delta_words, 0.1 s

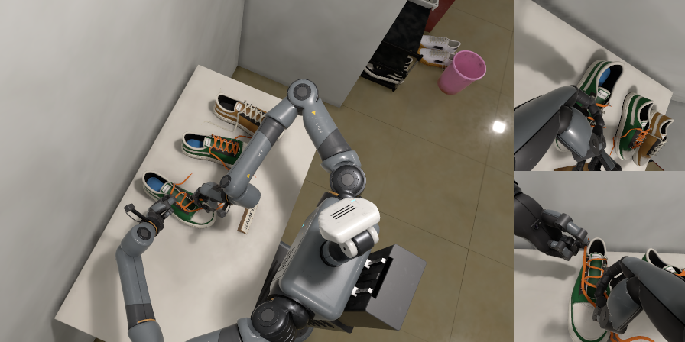R -43 1343 349, -31 89 -33, -67 4 74, 0, tips 16 39 107, 24 50 109, 6 44 68, -13 41 61. L -135 1291 368, 67 16 73, 38 -91 -15, 0, tips 17 -40 109, 24 -51 110, 6 -45 64, -14 -43 56. Base. Camera 1452, 10 93 34, 99 -11 0

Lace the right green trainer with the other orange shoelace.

R right 0t501502499i500499499m500500500r500500500 L right 4 up 9 away 5 tipaway 7 cw 7 tipleft 5t502494496i500506497m500500500r500500500
